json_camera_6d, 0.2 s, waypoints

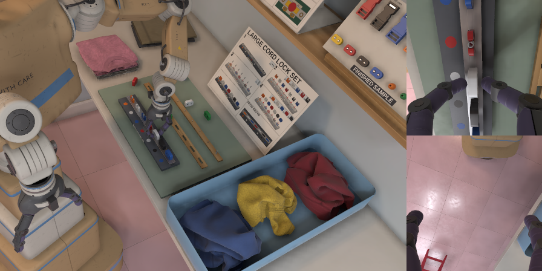R -324 184 849, -15 64 75, 63 -53 57, 126, tips 0 -74 146, 0 74 147. L -168 -8 1441, -18 66 73, 84 -28 46, 17, tips 0 17 145, 0 -17 146. Base. Camera 1153, 14 -64 -75
{"right": {"position": [-0.324, 0.184, 0.849], "rotation": [-0.766, -0.554, 0.325, 0.626, -0.528, 0.575], "gripper": 0.126, "thumb": [0.000, -0.074, 0.146], "index": [0.000, 0.074, 0.147]}, "left": {"position": [-0.168, -0.008, 1.441], "rotation": [-0.510, -0.698, 0.503, 0.841, -0.281, 0.463], "gripper": 0.017, "thumb": [0.000, 0.017, 0.145], "index": [0.000, -0.017, 0.146]}, "base": [0.000, 0.000, 0.000]}

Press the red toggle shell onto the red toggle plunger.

{"right": {"position": [-0.324, 0.184, 0.849], "rotation": [-0.766, -0.554, 0.326, 0.626, -0.528, 0.574], "gripper": 0.126, "thumb": [0.000, -0.074, 0.146], "index": [0.000, 0.074, 0.147]}, "left": {"position": [-0.167, -0.014, 1.434], "rotation": [-0.510, -0.698, 0.503, 0.841, -0.280, 0.463], "gripper": 0.021, "thumb": [0.000, 0.019, 0.146], "index": [0.000, -0.019, 0.147]}, "base": [0.000, 0.000, 0.000]}
